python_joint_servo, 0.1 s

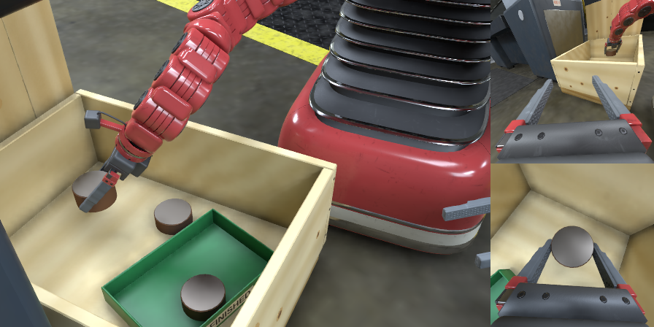R joints -14 -1 32 22 -156 28 88, 496 -474 184, 20 -61 -77, -95 -32 1, 75. L joints 34 0 13 22 108 -31 83, 477 153 311, 51 -85 -13, -86 -50 -9, 80. Torso joints 145. Camera 987 55 791, -71 -31 -64, -40 92 -1
right.servo_j([-0.252, -0.022, 0.559, 0.386, -2.724, 0.484, 1.543])
right.gripper.move(0.075)
left.servo_j([0.600, 0.003, 0.223, 0.385, 1.891, -0.547, 1.447])
left.gripper.move(0.080)
torso.move(0.145)

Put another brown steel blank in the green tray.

right.servo_j([-0.360, -0.013, 0.541, 0.400, -2.760, 0.500, 1.523])
right.gripper.move(0.063)
left.servo_j([0.600, 0.003, 0.222, 0.384, 1.890, -0.547, 1.446])
